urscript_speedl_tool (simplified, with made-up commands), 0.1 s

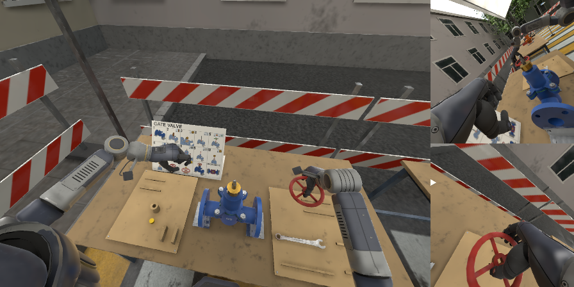R 369 597 356, -1 100 -1, 36 1 93, 63, tips 14 6 125, 22 86 125, 4 82 125, -13 81 122, -27 83 109. L -124 518 391, 44 89 9, -87 45 -18, 13, tips 18 -27 107, 17 -67 107, 6 -43 74, -10 -40 66, -22 -39 59. Base. Camera 1540, 0 70 71, 100 0 0

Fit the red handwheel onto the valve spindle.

right: speedl(in_tool([0.167, -0.072, -0.143, 0.02, 0.00, -0.73]), a=5)
right: rq_move(127)
right: set_thumb([0.016, 0.007, 0.005])
right: set_index([0.000, 0.000, 0.000])
right: set_middle([0.000, 0.000, 0.000])
right: set_ring([0.000, 0.000, 0.000])
right: set_little([0.000, 0.000, 0.000])
left: speedl(in_tool([0.000, 0.000, 0.000, 0.00, 0.00, 0.00]), a=5)
left: rq_move(219)
left: set_thumb([0.000, 0.000, 0.000])
left: set_index([0.000, 0.000, 0.000])
left: set_middle([0.000, 0.000, 0.000])
left: set_ring([0.000, 0.000, 0.000])
left: set_little([0.000, 0.000, 0.000])
set_base([0.000, 0.000, 0.00])
